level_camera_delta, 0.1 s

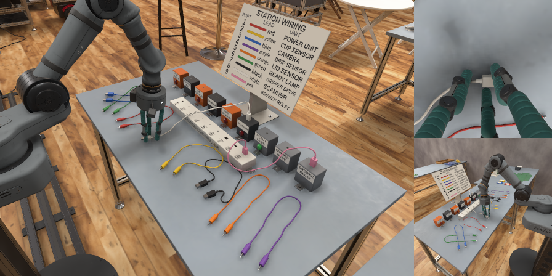R -210 675 866, -12 99 -3, -60 -10 -80, 35. Base. Camera 694, 0 62 78, 100 0 0

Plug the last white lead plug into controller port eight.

R500502500501500500465 B500500500
